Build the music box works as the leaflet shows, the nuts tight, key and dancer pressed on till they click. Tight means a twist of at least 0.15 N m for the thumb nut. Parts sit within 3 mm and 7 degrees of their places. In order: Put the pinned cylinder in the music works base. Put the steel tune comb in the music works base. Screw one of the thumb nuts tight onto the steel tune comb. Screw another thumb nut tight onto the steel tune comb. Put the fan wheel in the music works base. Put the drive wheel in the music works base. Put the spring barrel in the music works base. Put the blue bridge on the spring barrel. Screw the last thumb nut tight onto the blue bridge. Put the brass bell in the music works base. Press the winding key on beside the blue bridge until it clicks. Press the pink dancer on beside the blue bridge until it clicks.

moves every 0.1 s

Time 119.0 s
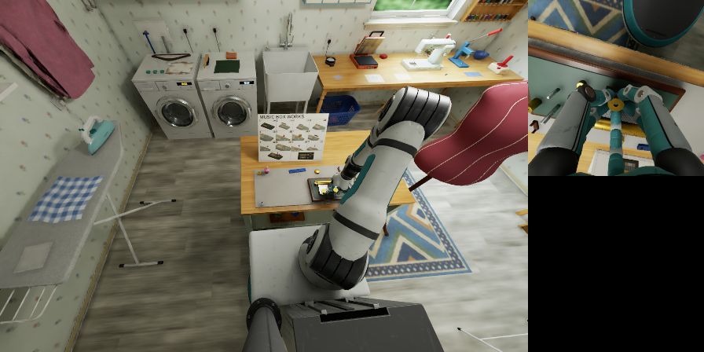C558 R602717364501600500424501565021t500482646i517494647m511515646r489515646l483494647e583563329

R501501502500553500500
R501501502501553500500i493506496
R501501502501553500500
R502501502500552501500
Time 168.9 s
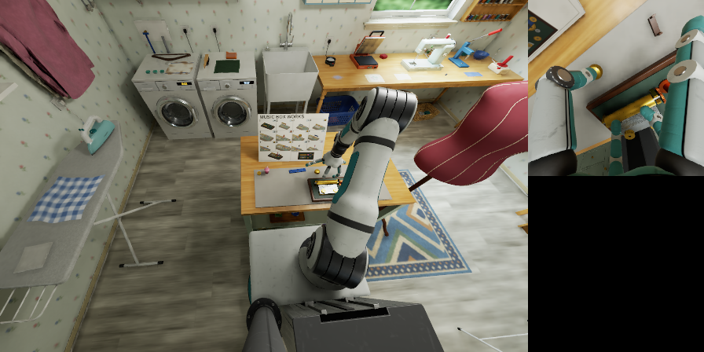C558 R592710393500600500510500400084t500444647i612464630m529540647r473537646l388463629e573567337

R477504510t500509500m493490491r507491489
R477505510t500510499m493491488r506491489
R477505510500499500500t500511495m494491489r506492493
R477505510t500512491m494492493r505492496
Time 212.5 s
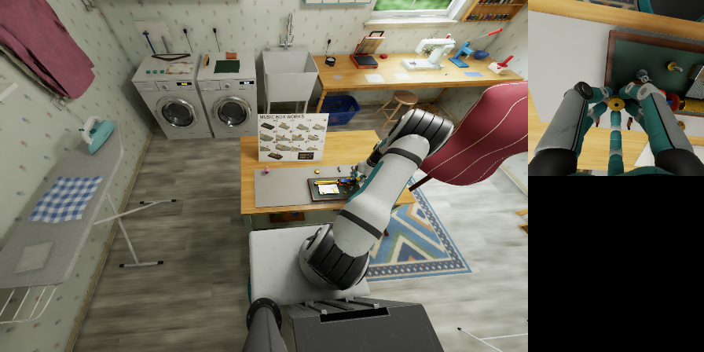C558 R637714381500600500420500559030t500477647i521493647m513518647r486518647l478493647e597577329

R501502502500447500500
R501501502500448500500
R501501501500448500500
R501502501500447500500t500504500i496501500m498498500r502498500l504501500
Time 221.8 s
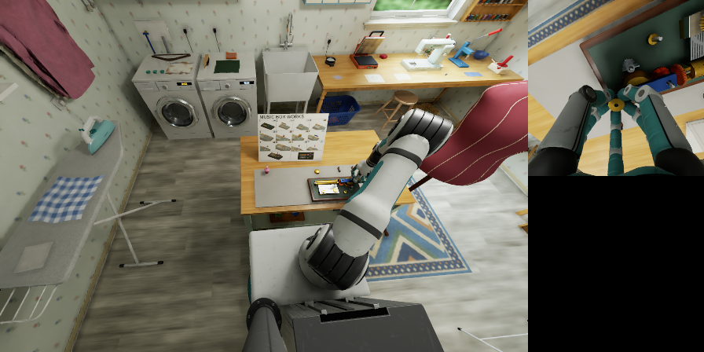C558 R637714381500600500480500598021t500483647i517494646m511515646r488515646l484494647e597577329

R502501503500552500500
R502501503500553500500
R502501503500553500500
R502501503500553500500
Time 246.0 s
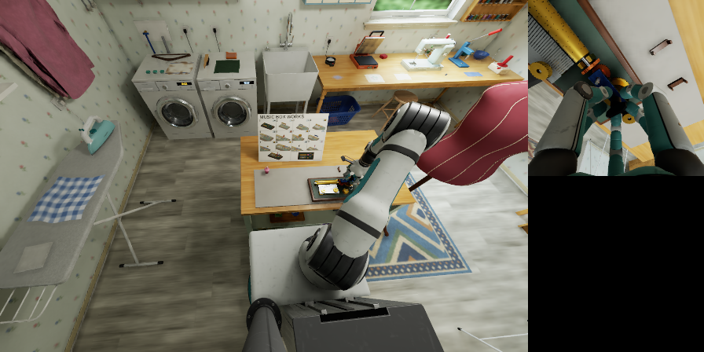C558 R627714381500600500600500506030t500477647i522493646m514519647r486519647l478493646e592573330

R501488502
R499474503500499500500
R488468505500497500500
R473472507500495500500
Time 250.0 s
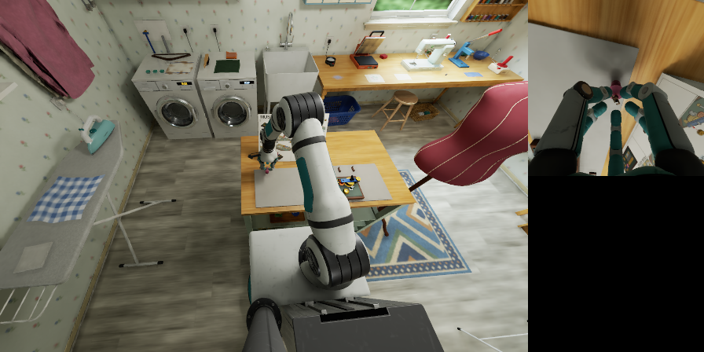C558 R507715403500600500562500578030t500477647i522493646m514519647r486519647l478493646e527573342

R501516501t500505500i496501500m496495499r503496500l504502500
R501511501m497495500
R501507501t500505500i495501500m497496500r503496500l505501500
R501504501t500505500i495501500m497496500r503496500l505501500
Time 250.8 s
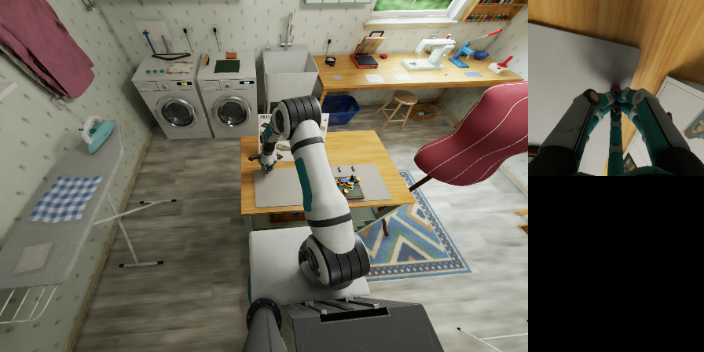C558 R507719403500600500562500578009t500488647i513496647m507510647r492510647l487496647e526577344

Rt500500499i495502500m496495500r504495500l506502500
Rt500500499i494502499m495494501r505494500l506502499
Ri492502501m499498499r502498499l509503501
R501503501i492503501m498498497r503497497l507503500
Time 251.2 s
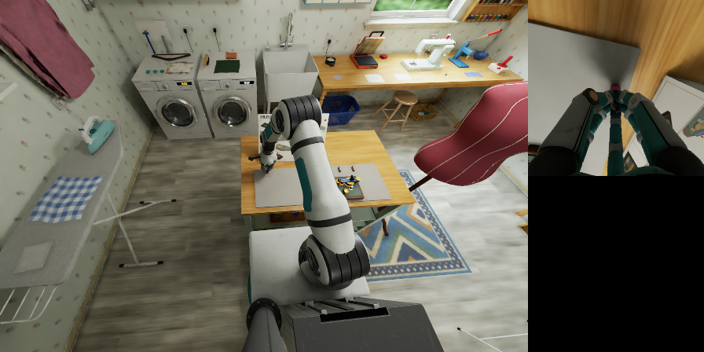C558 R507719403500600500562500578008t500485648i511496650m507508650r493509649l490496651e526576344

R501502501t500507497i493503495m494493494r506492494l508503494
R501499501t500511494i487504488m489487490r509487491l514504487
R503492500t500512493i483505485m487484489r511484489l518505484
R515478498500502500500m488485489r511485489
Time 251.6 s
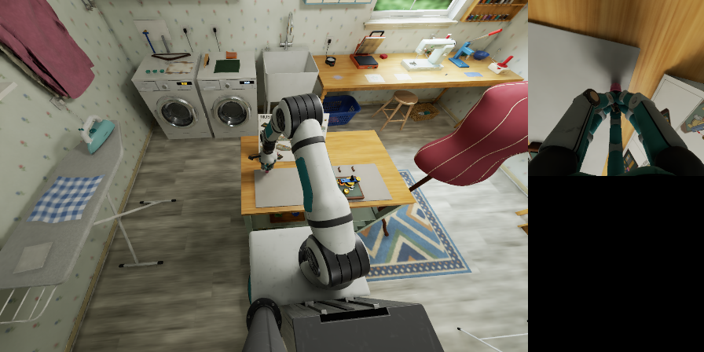C558 R508716402500600500562500578004t500488646i509497647m506507648r494507648l490496648e527575342

R530468495500505500500t500510495i484504490m489486490l518506488
R546470492500509500500i486505491
R557477489499512500500m489488491
R563484489499513500500
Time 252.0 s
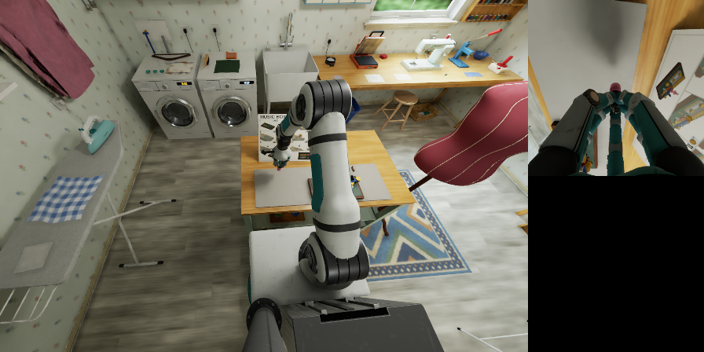C558 R528703398500600500573500568004t500488647i509497647m506506648r494507648l489496648e537563337

R564488489500513500500
R565492488500514500500
R565493487499515500500
R566495488499515499500
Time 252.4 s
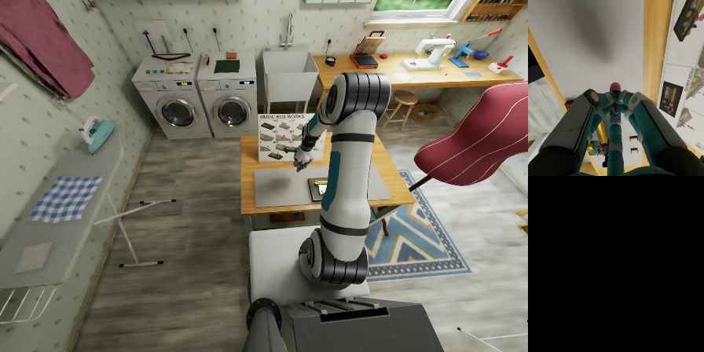C558 R556699393499600500586500551004t500488647i509496647m506506648r494507648l489496648e551556333

R566497488499515499500
R565498488500515499500
R565499488500515500500
R566500488499515500500
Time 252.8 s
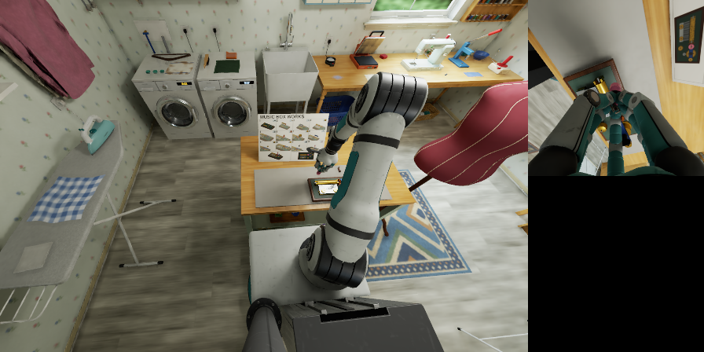C558 R584697387499600500595501530004t500488647i509496647m506506648r494507648l489496648e566555329

R565502488499514499500t500510494r511487490l519505488
R558503490500512499500
R549504492500511499500
R539505493499509499500m488489490
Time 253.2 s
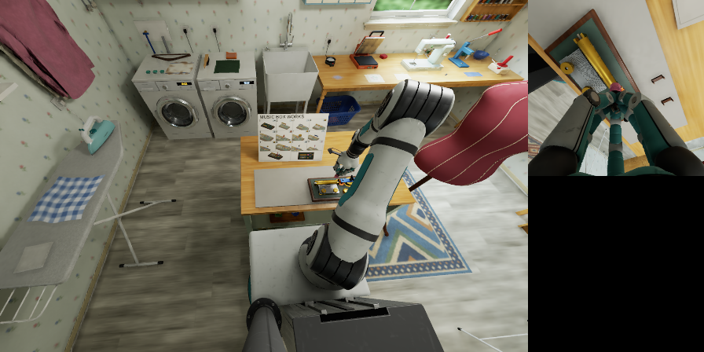C558 R608698382500600500599500512004t500488647i509496647m506506648r494507648l489496648e578558326

R531505495500506499500
R522505497500504500500
R514505499500503500500
R508505500
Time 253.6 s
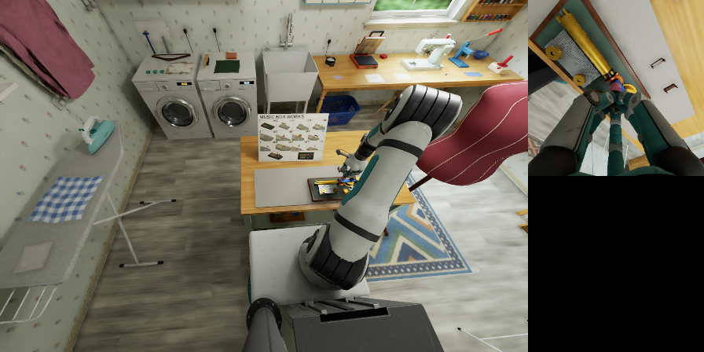C558 R616700380500600500600500507004t500488647i509496647m505506648r494507648l489496648e583560326

hold
R502502502
R502502502
hold
Rt499510494m488490491l520504487
hold
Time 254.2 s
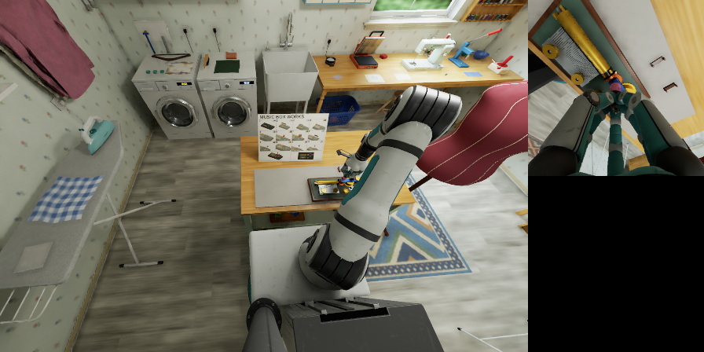C558 R616700380500600500600500507004t500488647i509496647m505506648r494507648l489496648e584561326

hold
R503501501
R505502500
R504503500
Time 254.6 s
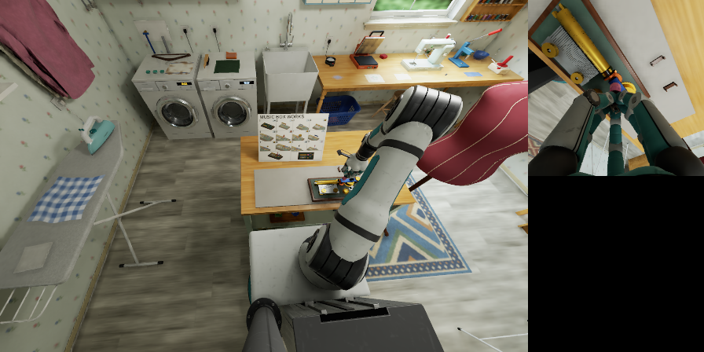C558 R617700380500600500600500507004t500488647i509497647m505506648r494507648l489496648e584561326

R502505501
R501506502
R501506502
R501506501
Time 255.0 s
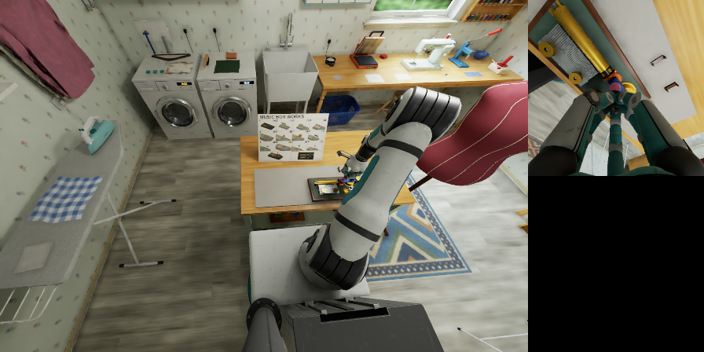C558 R617702380500600500600500507004t500488647i509496647m505506648r494507648l489496648e585562326

R501506501
hold
R501503501
hold
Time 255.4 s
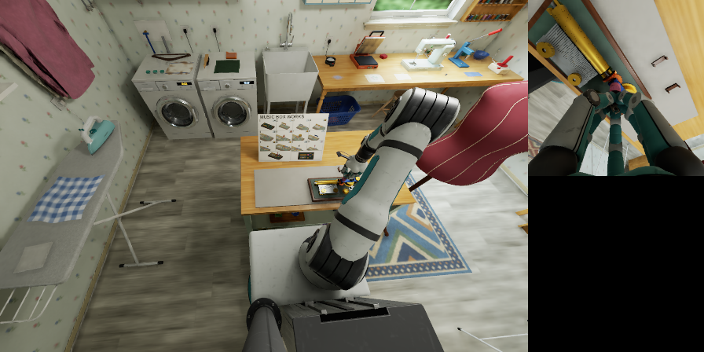C558 R617703379500600500600500507004t500488647i509496647m505506648r494507648l489496648e585563327

hold
hold
R501503501
R501505502t499510494i487505491m488491491r511488490l521505486
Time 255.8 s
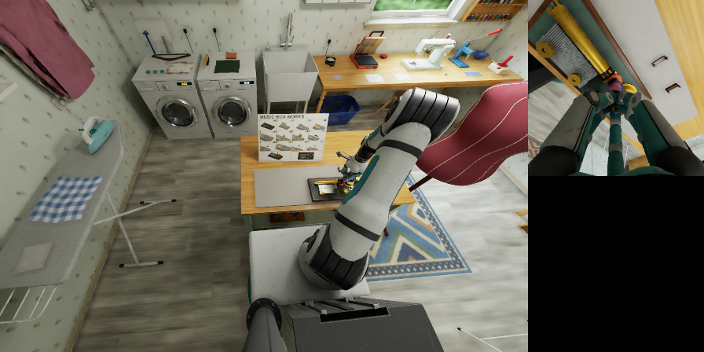C558 R617703379500600500600500507004t500488647i509496647m505506648r494507648l489496648e585563327

R501506501
R501508501t499510494
R501509501
R501511501
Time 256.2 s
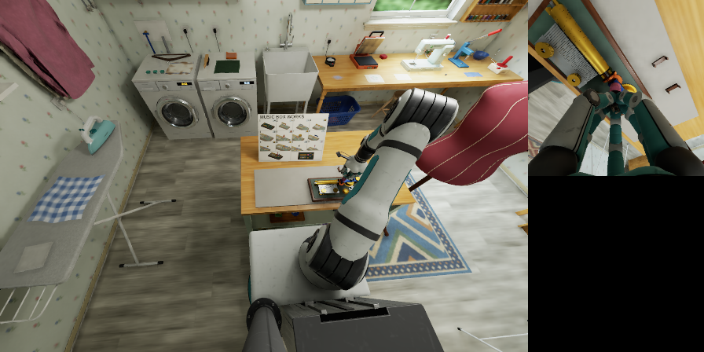C558 R617704380500600500600500507004t500488647i509496647m505507648r494507648l490496648e585563328

R501512500t499511494i487505492r511488491
R500513500i485505491m489486489r511486489l517507489
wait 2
R501510500
R501508500
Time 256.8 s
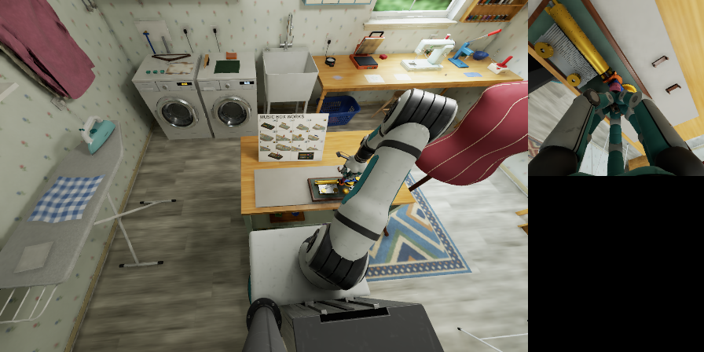C558 R617704380500600500600500507004t500488647i509496647m505506648r494507647l489496648e585564328

R501506501
R501503501
R501501501
R501499501
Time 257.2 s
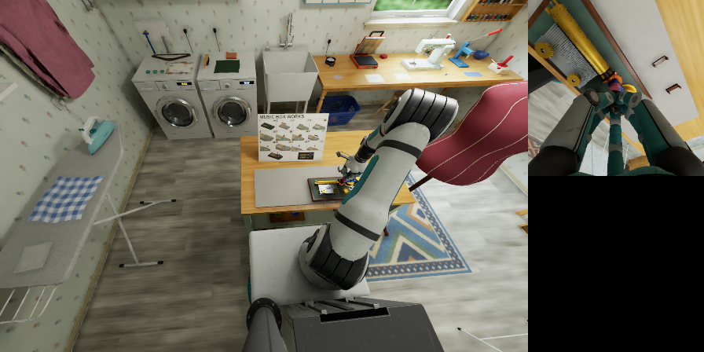C558 R617704380500600500600500507004t500488647i509496647m505506648r494507648l489496648e585563327

hold
hold
hold
R501501501
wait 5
Ri486505491
Ri487505491m488487489
R501502501t500507496i491504494m490491493r509490493l512504493
Rt500502499i499501498m495497498r503497498l503501498
Rt500499500i503500500m497500500r501500500l498500500
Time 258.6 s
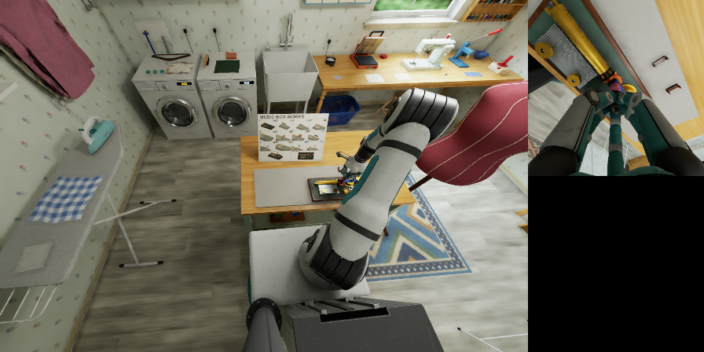C558 R617704380500600500600500507004t500487647i510496647m506506648r494507648l489496648e585563327

Rt500499500i504500500m497501500r500501500
R501502501l498500499
Rt500499499i503500500m498501499r500501499l498500500
Rt500497499i504499500m500503499r498503499l497499500
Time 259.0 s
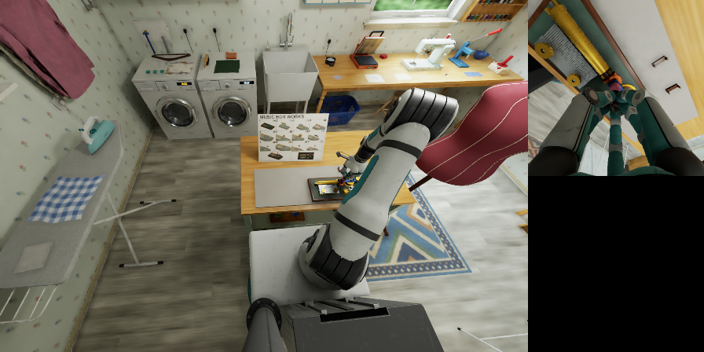C558 R617704380500600500600500507007t500485647i513496647m506507649r493508648l487495647e585563327

Rt500493499i507498500m504508498r495508499l494498500
Rt500489499i509498500m507513497r493510499l492498499
Rt500492500m506510498r495508500
Rt500497500i504499500m503506500
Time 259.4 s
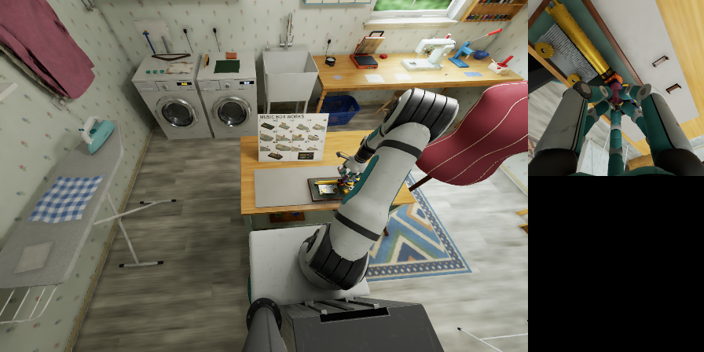C558 R617704380500600500600500507027t500476646i521494647m510517645r488516646l480493647e585563327

Rt500502500m501501501l498500500
Rt500503500
Ri499500500
Rm501499500l501500500
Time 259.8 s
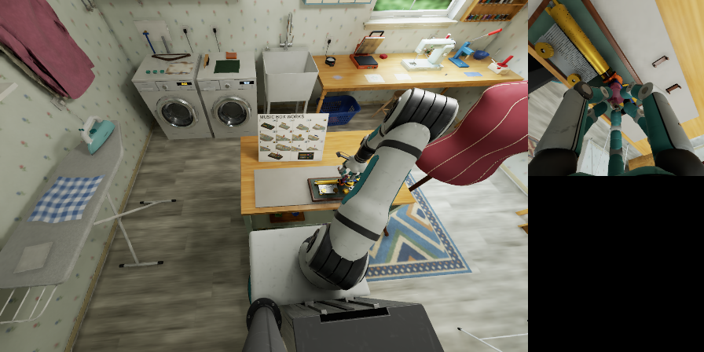C558 R617704380500600500600500507028t500478646i522493647m512518646r487518647l479493647e585563327

hold
hold
R501487501
R501473501t500498500i501499500m502502500r499501500l498499500
R500467498498497498500t500494500i505498500m504505500r497504500l495498500
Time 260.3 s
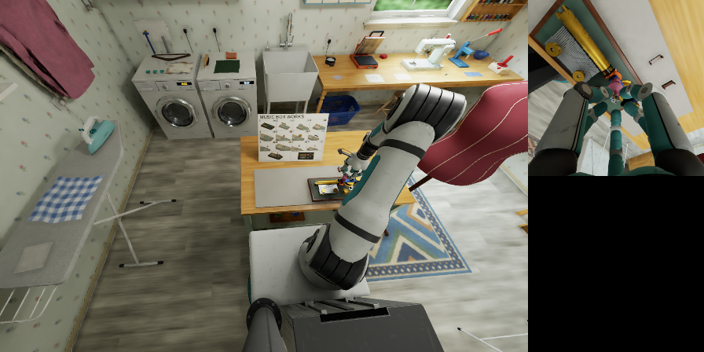C558 R617696379501600500600499507030t500477646i522493647m513518646r487519647l478493647e583559325

R499467494496492496500t500491500i508497500m506507500r495507500l491497500
R497459488493483491500t500489500i510497500m507509500r494509500l489497500
R496450481490474486500t500489500i511496500m507510500r493510500l489496500
R496445477487470482500t500489500i512496500m507510500r493510500l488496500
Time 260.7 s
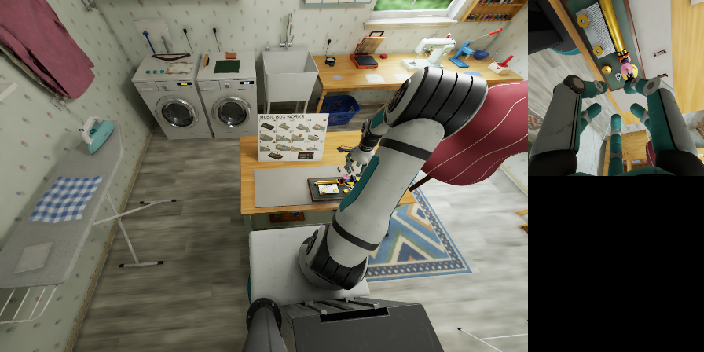C558 R616676372518598492592486537054t500464646i533489646m520528646r480528647l467489647e574547316

R499444476486468479500t500489500i512496500m507510500r493510500l488496500
R503443480487468477500t500489500i511496500m507509500r493509500l489497500
R504442484487468475500
R503441489488468474500t500496500r497504500l496499500
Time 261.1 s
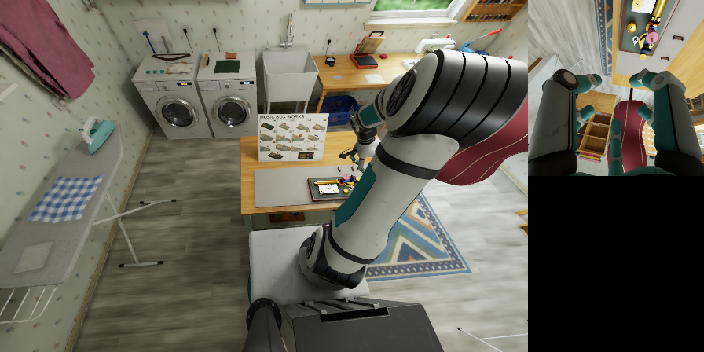C558 R617650363555583492556470578078t500452646i544485647m527538646r473538647l456486647e560534300

R501442494490469474500
R500451499492474477500i501500500
R499462502494480481500
R498475503496487486500
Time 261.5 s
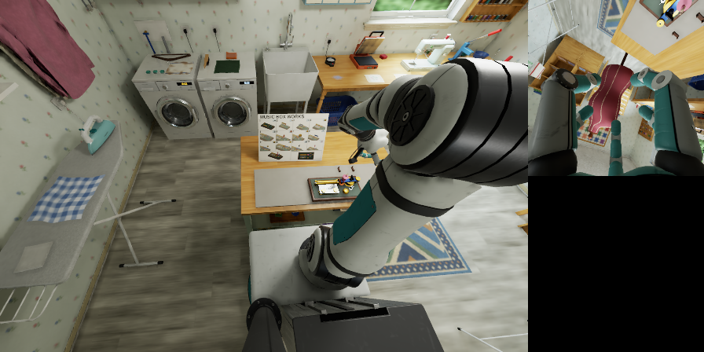C558 R617629363578562509515468594080t500452646i545485647m528538646r472539647l455486647e551528283

R498485503498492491500
R500493503499496496500
R501498502
hold
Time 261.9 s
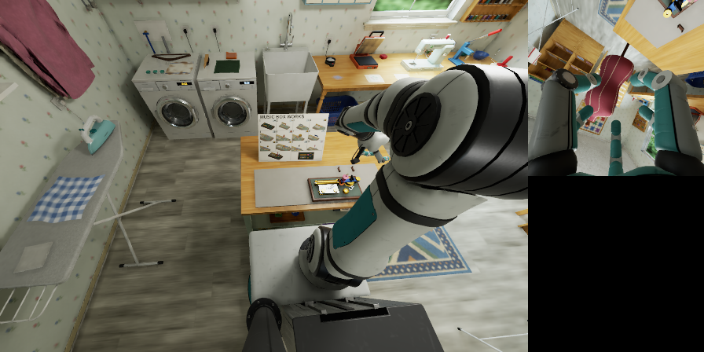C558 R617626363581557512508469595080t500452646i545485647m528538646r472539647l455486647e550528279

R501501502500500500500
hold
hold
hold
